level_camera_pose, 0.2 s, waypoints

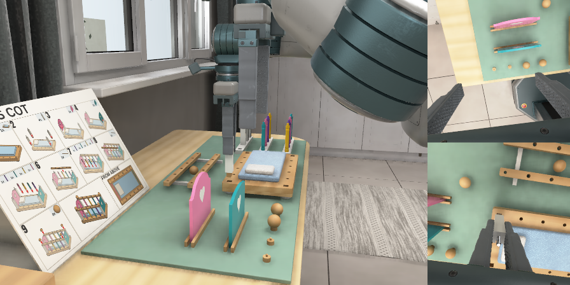R 38 248 925, 0 100 0, 25 0 97, 17. L 67 110 634, 0 100 0, 25 0 97, 128. Base. Camera 374, 0 24 97, 100 0 0
R509562481500600500525500597017 L517527409500600500525500597128 B500500500

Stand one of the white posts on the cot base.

R510564481500600500525500597000
